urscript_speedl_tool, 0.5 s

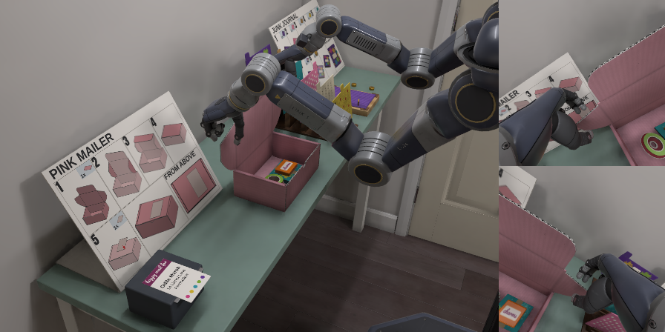R 82 611 1308, -7 99 -12, -88 -1 47, 30, tips 15 24 125, 24 69 125, 6 69 125, -10 41 66, -21 39 59. L -59 612 1043, 6 99 12, 88 0 -48, 41, tips 15 -19 124, 24 -76 125, 6 -76 125, -10 -40 66, -22 -39 59. Base. Camera 815, 0 56 83, 100 1 0

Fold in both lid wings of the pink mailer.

speedl(in_tool([-0.004, -0.002, 0.021, 0.00, 0.00, 0.00]), a=5) # right
rq_move(175) # right
set_thumb([0.000, 0.000, 0.000]) # right
set_index([0.000, 0.000, 0.000]) # right
set_middle([0.000, 0.000, 0.000]) # right
set_ring([0.000, 0.000, 0.000]) # right
set_little([0.000, 0.000, 0.000]) # right
speedl(in_tool([-0.001, 0.000, 0.023, 0.00, 0.00, 0.00]), a=5) # left
rq_move(194) # left
set_thumb([0.003, -0.031, -0.004]) # left
set_index([-0.002, 0.021, -0.002]) # left
set_middle([0.000, 0.019, -0.002]) # left
set_ring([0.000, 0.000, -0.004]) # left
set_little([0.001, -0.002, -0.002]) # left
set_base([0.000, 0.000, 0.000])
